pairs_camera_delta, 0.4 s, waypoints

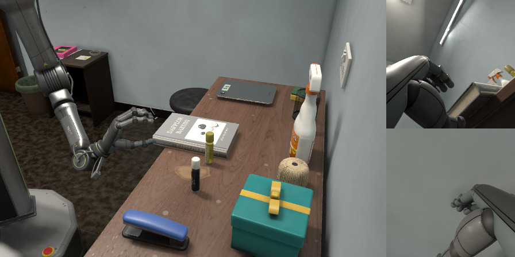R -764 125 307, 78 43 -45, -61 39 -69, 114, tips 18 -13 147, 25 124 148, 5 125 149, -15 125 145, -33 123 122. L -142 8 1049, 99 -7 11, 0 84 54, 63, tips 18 -16 148, 25 -96 149, 5 -96 149, -15 -97 144, -33 -99 130. Camera 574, 0 -85 -53

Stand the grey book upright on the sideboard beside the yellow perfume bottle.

R: position x=+0 y=+0 z=+0 | L: position x=+55 y=-7 z=+9 rotation rx=-0.6 ry=-0.4 rz=-0.7 grip=-11 thumb thumb_x=+0 thumb_y=-5 thumb_z=+0 index index_x=+0 index_y=+5 index_z=+0 middle middle_x=+0 middle_y=+5 middle_z=+0 ring ring_x=+0 ring_y=+5 ring_z=+0 little little_x=+0 little_y=+6 little_z=+0
